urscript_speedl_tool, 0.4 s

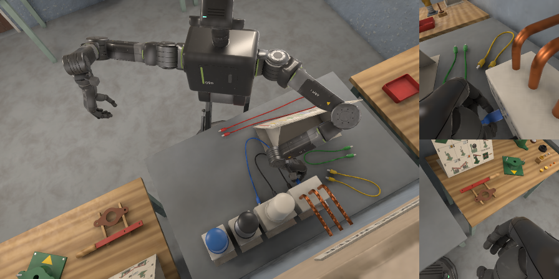R -455 886 548, 45 88 14, -52 39 -76, 28, tips 15 25 124, 21 69 125, 4 68 125, -12 69 122, -28 71 110. L 334 1203 330, 11 91 -39, -93 -5 -37, 6, tips 11 -34 123, 15 -64 126, 7 -46 62, -10 -43 56, -22 -41 51. Base. Camera 2089, -6 91 41, 100 6 0

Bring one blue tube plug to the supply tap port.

speedl(in_tool([-0.001, 0.000, 0.000, 0.00, 0.00, 0.00]), a=5) # right
rq_move(180) # right
set_thumb([0.000, 0.000, 0.000]) # right
set_index([0.000, 0.000, 0.000]) # right
set_middle([0.000, 0.000, 0.000]) # right
set_ring([0.000, 0.000, 0.000]) # right
set_little([0.000, 0.000, 0.000]) # right
speedl(in_tool([-0.011, 0.000, -0.001, 0.06, -0.01, -0.11]), a=5) # left
rq_move(214) # left
set_thumb([0.007, 0.024, 0.004]) # left
set_index([0.000, -0.014, 0.000]) # left
set_middle([0.000, 0.006, 0.014]) # left
set_ring([0.000, 0.002, 0.009]) # left
set_little([0.000, 0.004, 0.008]) # left
set_base([-0.001, 0.000, 0.002])
